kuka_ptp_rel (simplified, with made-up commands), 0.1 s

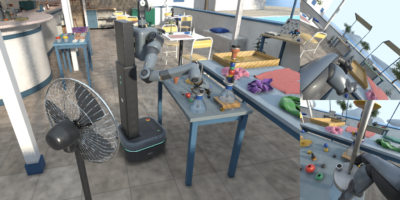R joints -36 27 61 110 84 -88 -19, 210 -587 852, 7 41 -91, 98 -22 -2, 96, tips 16 -12 122, 29 108 122, 6 108 125, -18 105 121. L joints -10 30 43 132 87 -65 56, 478 374 1112, 42 -89 -17, -90 -43 0, 36, tips 17 -20 124, 26 -73 125, 6 -73 124, -13 -40 67. Torso joints 620. Base. Camera -741 -1641 1492, 41 79 -45, 88 -47 -1

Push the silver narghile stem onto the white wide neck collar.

R: PTP_REL {A1 0.04, A2 0.10, A3 0.02, A4 0.01, A5 0.01, A6 -0.03, A7 0.11}
L: GRIP(36.1)
